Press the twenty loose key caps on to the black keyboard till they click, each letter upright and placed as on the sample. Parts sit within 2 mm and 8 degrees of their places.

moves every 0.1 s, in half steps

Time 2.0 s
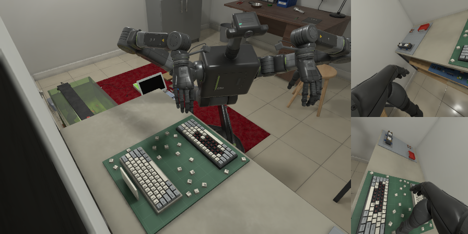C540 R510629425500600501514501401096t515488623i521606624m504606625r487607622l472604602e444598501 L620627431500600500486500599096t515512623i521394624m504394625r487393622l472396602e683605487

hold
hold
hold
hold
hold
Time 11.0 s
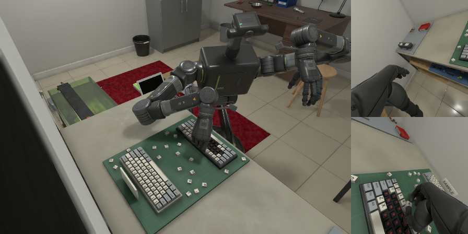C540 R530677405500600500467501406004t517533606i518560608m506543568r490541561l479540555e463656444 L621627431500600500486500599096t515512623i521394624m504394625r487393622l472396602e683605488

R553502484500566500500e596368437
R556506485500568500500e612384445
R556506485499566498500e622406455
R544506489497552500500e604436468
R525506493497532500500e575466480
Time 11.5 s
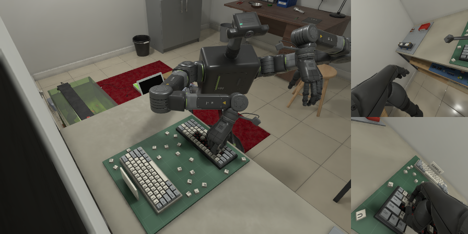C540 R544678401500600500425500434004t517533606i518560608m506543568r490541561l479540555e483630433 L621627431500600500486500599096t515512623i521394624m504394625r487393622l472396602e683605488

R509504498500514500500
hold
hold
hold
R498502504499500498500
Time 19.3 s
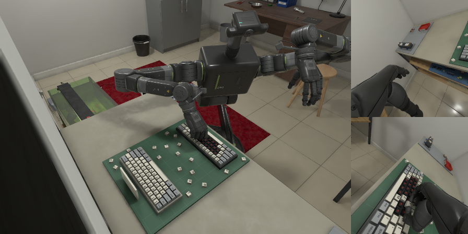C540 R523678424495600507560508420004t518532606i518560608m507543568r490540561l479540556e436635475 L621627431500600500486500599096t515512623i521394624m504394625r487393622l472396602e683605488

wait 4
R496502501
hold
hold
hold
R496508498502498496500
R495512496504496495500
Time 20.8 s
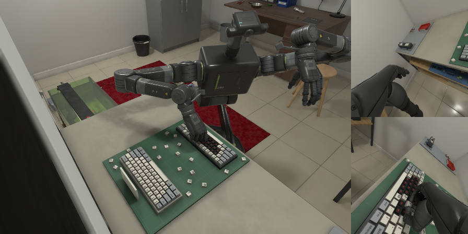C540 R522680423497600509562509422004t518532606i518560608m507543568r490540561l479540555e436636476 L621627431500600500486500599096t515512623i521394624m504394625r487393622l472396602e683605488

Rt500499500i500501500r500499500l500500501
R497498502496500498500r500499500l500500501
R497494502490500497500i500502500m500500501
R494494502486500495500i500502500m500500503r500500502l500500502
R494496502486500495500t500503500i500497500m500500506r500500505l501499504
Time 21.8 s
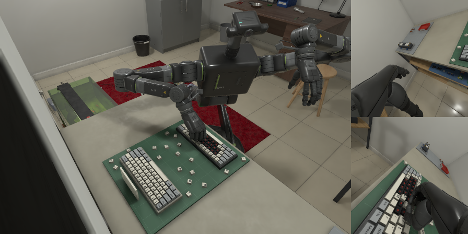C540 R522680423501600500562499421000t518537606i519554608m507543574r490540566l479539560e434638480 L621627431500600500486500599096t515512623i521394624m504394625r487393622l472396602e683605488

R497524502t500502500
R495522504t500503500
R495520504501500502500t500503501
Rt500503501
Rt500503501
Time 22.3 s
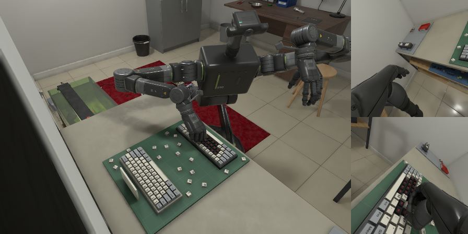C540 R522681422501600499562499421000t518539605i520552606m507543574r490540566l479539560e434638480 L621627432500600500486500599096t515512623i521394624m504394625r487393622l472396602e683605488

hold
R495510504t500493501i498510501
R495494504t500488501i497516501
R489484498t500486502i497517502
R478482491498498501500
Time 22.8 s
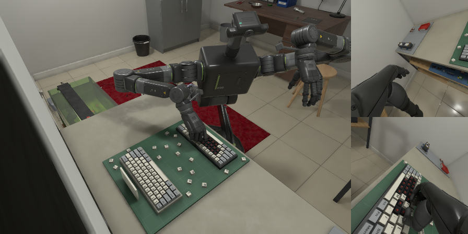C540 R521679422500600500562500421012t518528607i517568608m507543575r490540566l479539560e434638480 L621627431500600500486500599096t515512623i521394624m504394625r487393622l472396602e683605488

R455488481498496501500t500499500i500499500
R428494464497492502500t500503500
R407498450497490502500i501496500
R396502443497490502500i500498500
R395504442498490504500
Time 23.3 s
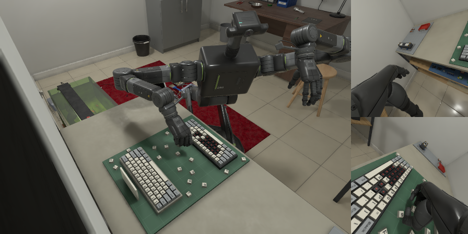C540 R503678412498600498567499426009t518530607i518564608m507543575r490540566l479539560e431641488 L621627431500600500486500599096t515512623i521394624m504394625r487393622l472396602e683605488

R395504442496488505500
R400506445496488505500
R407508450495490504500
R425510461497492502500
R448510474
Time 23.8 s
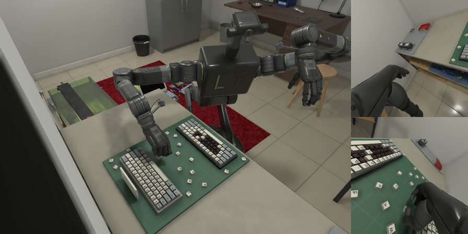C540 R482679400496600495573500431009t517530607i518564608m507543575r490540566l479539560e431642489 L621627431500600500486500599096t515512623i521394624m504394625r487393622l472396602e683605488

R473508488
R489504496
hold
hold
hold
R498518501
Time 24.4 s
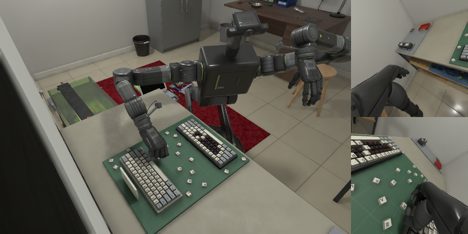C540 R480679398496600495573500431009t517530607i518564608m507543575r490540566l479539560e431642489 L621627431500600500486500599096t515512623i521394624m504394625r487393622l472396602e683605488

R500532500
R500538500
R498530501t500501500i500497500
R498520504t500503500i501495500
R497512502t500503500i501495500
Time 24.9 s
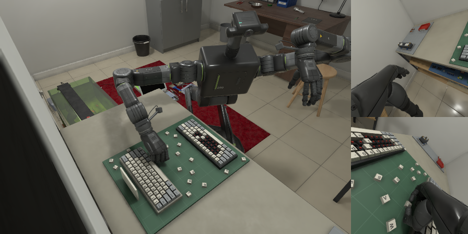C540 R480686398496600495573500432005t517532607i518561608m507543575r490540566l479539560e431642489 L621627431500600500486500599096t515512623i521394624m504394625r487393622l472396602e683605488

Rt500503500i501495500
Rt500503500i500495500
Rt500500499i500498499m500500499r500500499l500501499
R500500503500498500500m500500497r500500498l500500498
R512484506500488500500t500501498r500500497l500500497
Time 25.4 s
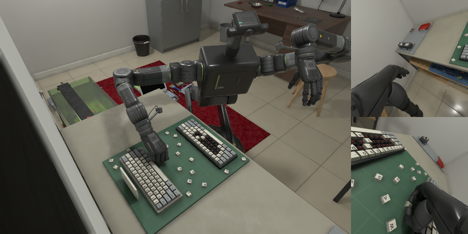C540 R480686398495600495573500432004t517532607i518559608m507543573r490540565l479539558e431642489 L621627431500600500486500599096t515512623i521394624m504394625r487393622l472396602e683605488

R533464510500472500500t500504499i500497499m500500497r500500497
R569456515500448500500m500500497l500501498
R601460521500424500500
R624476524500408500500t501503498m500500498r499501498l500501498
R628488526500402500500e559476382
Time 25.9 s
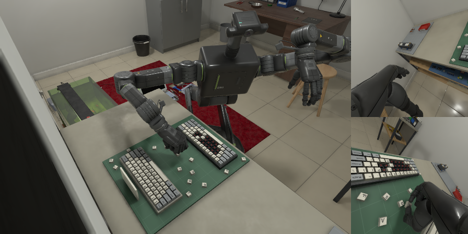C540 R501677402498600493598501479004t518532607i518559608m507543569r490540561l478540555e435640477 L621627431500600500486500599096t515512623i521394624m504394625r487393622l472396602e683605488

R631498526499400498500e572478377
R628500526499402498500e589480372
R621504526502408499500e598488378
R605508523502420499500e600494391
R573508517500444500500
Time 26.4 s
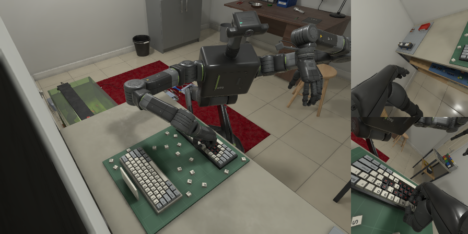C540 R530677407504600494586500552004t518532607i518559609m507543568r490541561l478540555e452636453 L621627431500600500486500599096t515512623i521394624m504394625r487393622l472396602e683605488

R546506510499464498500
hold
R502504503
R497502502500500500500
hold
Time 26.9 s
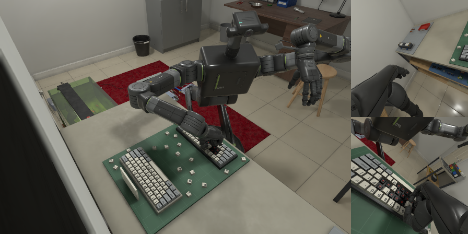C540 R534678408504600494579500561004t518532607i518559609m507543568r490541561l478540555e457637448 L621627432500600500486500599096t515512623i521394624m504394625r487393622l472396602e683605488

R498502501
R498502501503496500500
R501504502504486502500
R501508502505482504500
R500512503
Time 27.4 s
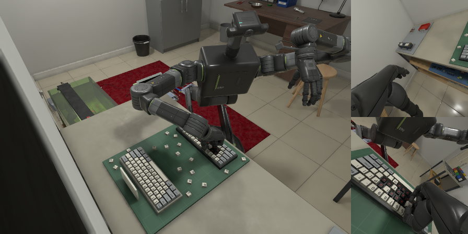C540 R535679408503600497574500567004t518532607i518559609m507543568r490541561l478540555e460637445 L621627431500600500486500599096t515512623i521394624m504394625r487393622l472396602e683605488

R497512502
R495510504
R497506502
hold
Rt499501499i500498499
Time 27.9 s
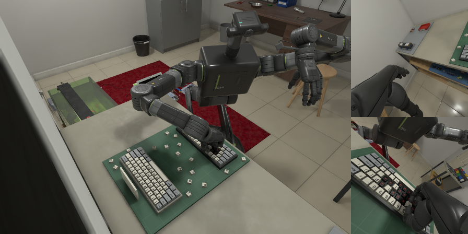C540 R535680408503600497574500567004t518532607i518559609m507543568r490541561l478540555e460638445 L621627431500600500486500599096t515512623i521394624m504394625r487393622l472396602e683605488

Rt500499500i500499500
Ri500501500
Rt501498500i500502500
Rt500499500i499504500m500500502r500500502l500500502
Rt500501500m500500504
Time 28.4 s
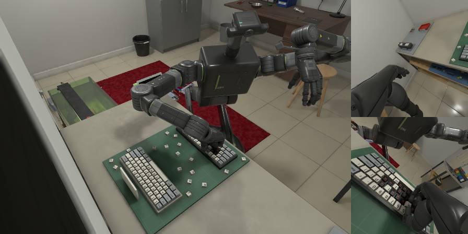C540 R535680408503600497574500567007t518531607i518562609m507543570r490541562l478540556e460638445 L621627431500600500486500599096t515512623i521394624m504394625r487393622l472396602e683605488

R498500501i500501499m500500504r500500502
R498496501501500502500m500500503r500500502l500500502
R500492500502500503500r500500502
R500494500504500505500m499500502r500500502
R500498500t500505499i501495500r500500502l501499502
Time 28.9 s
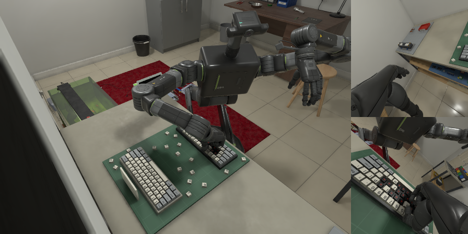C540 R535679408501600499574500567005t518532607i518562608m506543574r490541565l478540558e462637444 L621627431500600500486500599096t515512623i521394624m504394625r487393622l472396602e683605488

R498502501
R498506501i500495500
R497508502i500495500
R497514502i500495500
R497522502t500501501i501495500
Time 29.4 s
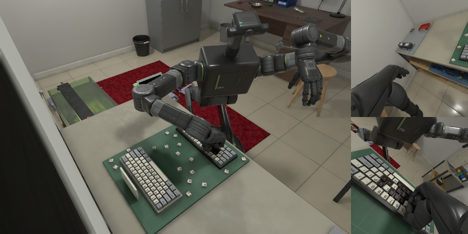C540 R535680408500600499574500567000t518537606i519554608m506543574r490540566l479539560e462637444 L621627431500600500486500599096t515512623i521394624m504394625r487393622l472396602e683605488

R497524502t500502500
R497520502501500502500t499503500
Ri500499501
Rt500503501
Rt500503501
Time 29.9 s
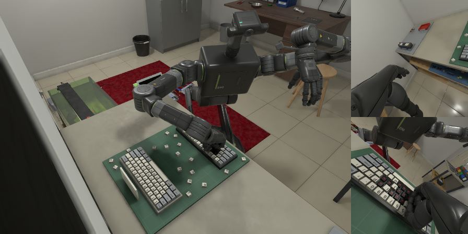C540 R536681408500600500574500567000t518539606i520552606m506543574r490540566l479539560e462638443 L621627432500600500486500599096t515512623i521394624m504394625r487393622l472396602e683605488

R496514501t500497501i499507502
R496502501t500489501i498514501e520492487
R493486500t500486503i497516502e520486487
R484480492499504498500t500486504i497514502e516486491
R469484483499512498500t500495500i499503500
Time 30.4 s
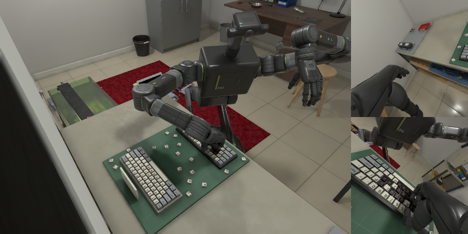C540 R534679406500600500575500566015t518526608i517569608m506543575r490540566l479539560e462636444 L621627431500600500486500599096t515512623i521394624m504394625r487393622l472396602e683605488

R441492462500522500500t500502499i500497500
R415498444500532500500i501495500
R397502427500540500500t500503499e495500504
R393504426500542500500e500498500
R400506431500538500500e510498493
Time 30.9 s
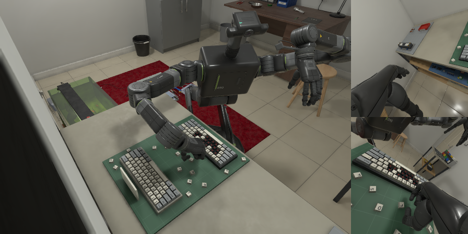C540 R513678392500600500591500542009t518530606i518564608m506543574r490540566l479539560e457637448 L621627431500600500486500599096t515512623i521394624m504394625r487393622l472396602e683605488

R414508440500532500500e518502487
R437510457498524501500
R462510476498516501500
R481506492
R492504499
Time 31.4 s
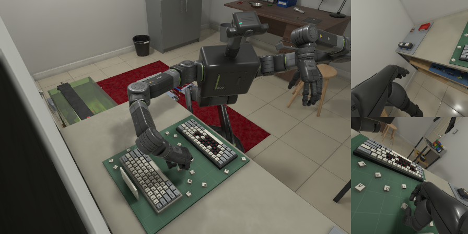C540 R502679384500600500596500528009t518530606i518564608m506543574r490540566l479539560e456637449 L621627431500600500486500599096t515512623i521394624m504394625r487393622l472396602e683605488

hold
hold
R500502503
hold
hold
R501502504
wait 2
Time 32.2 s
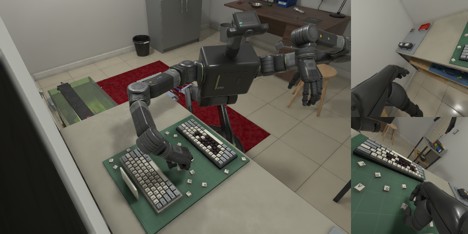C540 R502679384500600500596500528009t518530606i518564608m506543574r490540566l479539560e456637448 L621627431500600500486500599096t515512623i521394624m504394625r487393622l472396602e683605488

hold
R498518501
R500532500
R500536500
R500528503i500497500
R498516504t500502500i500495500
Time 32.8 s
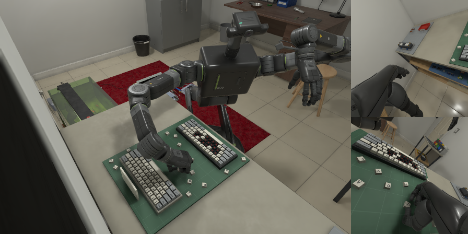C540 R502685383500600500596500528008t518530606i518563608m506543574r490540566l479539560e456640448 L621627431500600500486500599096t515512623i521394624m504394625r487393622l472396602e683605488

R498510504t500503500i500495500
R497504502500502500500t500504500i501495500
Ri501494500
Rt500499500i500499499
R501500504t500501499i500497498m500501498r500500499l500500498
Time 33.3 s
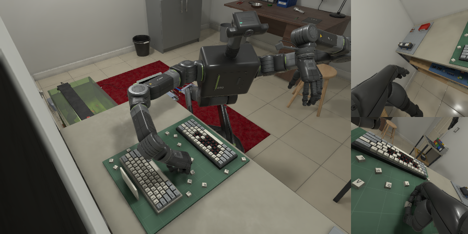C540 R502686383500600500596500527004t517532607i518558609m506543574r490540566l479539560e456640448 L621627432500600500486500599096t515512623i521394624m504394625r487393622l472396602e683605488

R508484511500510500500m501500497r500500497
R524466522500522500500t500503499i500497499m501500497l501500497
R549456541500546500500m500500497r500500497e473478528
R575460559500564500500m500500497r500501498l501501498e465472539
R588474569499576498500i501496498r500501498
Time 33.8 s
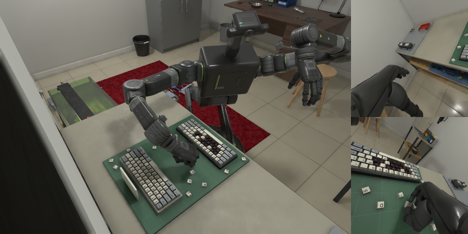C540 R511679390499600500600501502004t518532607i518559609m506543570r490541562l479539556e449637456 L621627431500600500486500599096t515512623i521394624m504394625r487393622l472396602e683605488

R593488573499580498500
R588498569500578497500e492468516
R580500562500572497500
R575502559500568497500
R573506560500566497500
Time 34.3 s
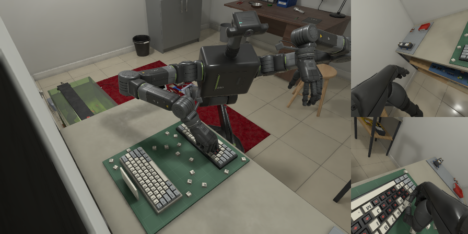C540 R532677405499600500583500444004t518532607i518559609m507543569r490541561l479540555e444630463 L621627431500600500486500599096t515512623i521394624m504394625r487393622l472396602e683605488

R566508553502558499500
R547508539500544500500
R530504523499528498500
R510504510499514498500
R501502504
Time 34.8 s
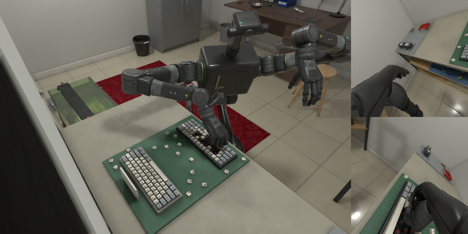C540 R543678413500600499561500421004t518532607i518559609m507543569r490541561l479540555e449626458 L621627431500600500486500599096t515512623i521394624m504394625r487393622l472396602e683605488

hold
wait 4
R496502501
hold
hold
hold
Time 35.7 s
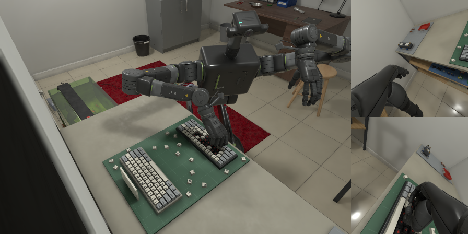C540 R543678413500600500560500420004t518532607i518559609m507543569r490541561l479540555e449626458 L621627431500600500486500599096t515512623i521394624m504394625r487393622l472396602e683605488

R494502502503504500500
R494504502507506502500
R494510502
R497514502
R497514502500502500500
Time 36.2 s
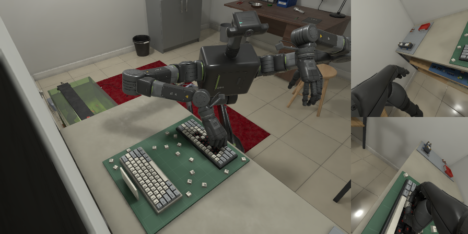C540 R542679413499600503558503419004t518532607i518559609m507543569r490541561l479540555e450626457 L621627431500600500486500599096t515512623i521394624m504394625r487393622l472396602e683605488

hold
R497504502
Ri500497499
Rt500501500i500499500
Rt500499500i500501500
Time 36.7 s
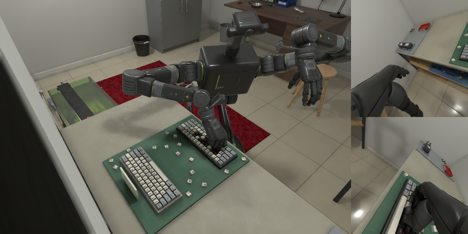C540 R542680413499600503558503418004t518532607i518559609m507543569r490541561l479540555e450626457 L621627432500600500486500599096t515512623i521394624m504394625r487393622l472396602e683605488

Rt500498500i500502500
Rt500497500i500503500
Rt500499500
Rt500501500
R496498501497500500500
R496494501
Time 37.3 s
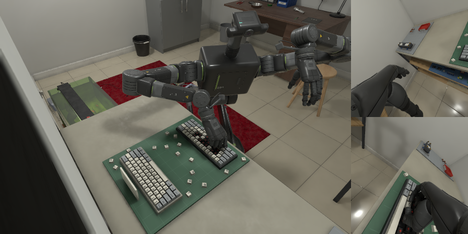C540 R542680413499600502558503418006t518531607i518561609m507543569r490541561l479540555e450626457 L621627431500600500486500599096t515512623i521394624m504394625r487393622l472396602e683605488

R493492500496500498500i500502500m500500501r500500501
Rt500504499i500496499m500500506r500499505l500499504
R494500502498500497500t500506499i500494499
hold
R497506502i501495500e521490481
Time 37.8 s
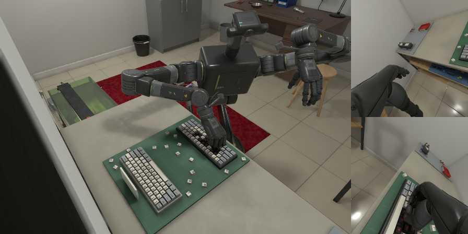C540 R542679413500600500558500418000t518536606i518557608m507543574r490540566l479539559e449627458 L621627431500600500486500599096t515512623i521394624m504394625r487393622l472396602e683605488

R498510501i501495500
R498518501t500501500i501495500
R497526502t500502500
R495522504t500503500
R495520504501500502500t500503501
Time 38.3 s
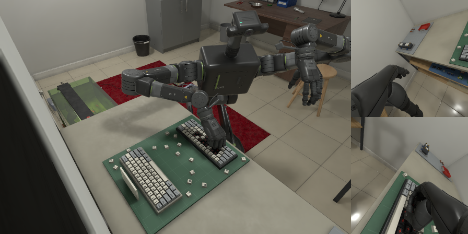C540 R542681412501600499558499418000t518538606i520551607m507543575r490540566l479539559e449627458 L621627432500600500486500599096t515512623i521394624m504394625r487393622l472396602e683605488

Rt500503501
Rt500504501
hold
R495510504t500494501i498510501
R495494504t500487502i497516501
R494484495501496502500t501485502i497517501
R489482483500490500500t500487502i497514501
